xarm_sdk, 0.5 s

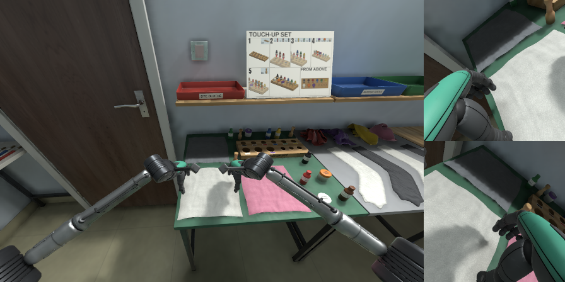R 541 -90 805, -1 10 -100, 99 14 0, 74, tips 15 3 124, 21 91 125, 4 92 125, -12 91 122, -28 93 108. L 533 114 808, -1 -11 -99, -100 4 0, 75, tips 15 -2 125, 21 -92 125, 4 -93 125, -12 -91 122, -28 -93 108. Base. Head 0 28. Camera 153 0 1298, 81 0 -59, 0 -100 0
right.set_servo_cartesian([540.6, -90.4, 804.9, -180.0, -5.6, 98.1])
right.set_gripper_position(653)
right.move_thumb(15.3, 3.2, 124.3)
right.move_index(20.9, 91.4, 125.2)
right.move_middle(4.1, 92.4, 125.2)
right.move_ring(-12.3, 91.3, 121.6)
right.move_little(-27.8, 92.7, 107.8)
left.set_servo_cartesian([532.6, 114.3, 807.9, 179.8, -6.1, -92.2])
left.set_gripper_position(666)
left.move_thumb(15.5, -2.3, 124.5)
left.move_index(20.8, -92.3, 125.1)
left.move_middle(4.1, -92.9, 125.2)
left.move_ring(-12.3, -91.4, 121.5)
left.move_little(-28.0, -92.7, 107.8)
base.move(0.0, 0.0, 0.0)
head.move(0.1, 28.1)

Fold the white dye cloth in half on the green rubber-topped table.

right.set_servo_cartesian([540.6, -87.7, 781.8, -179.7, -5.2, 96.7])
right.set_gripper_position(489)
right.move_thumb(15.3, 12.7, 124.3)
right.move_index(20.9, 81.7, 125.1)
right.move_middle(4.1, 82.8, 125.2)
right.move_ring(-12.3, 81.7, 121.6)
right.move_little(-27.7, 84.0, 109.0)
left.set_servo_cartesian([533.4, 111.3, 784.0, 180.2, -5.6, -90.4])
left.set_gripper_position(518)
left.move_thumb(15.5, -9.8, 124.6)
left.move_index(20.8, -81.5, 125.1)
left.move_middle(4.2, -83.1, 125.2)
left.move_ring(-12.3, -81.8, 121.5)
left.move_little(-27.7, -83.8, 109.1)
base.move(0.0, -0.2, 0.0)
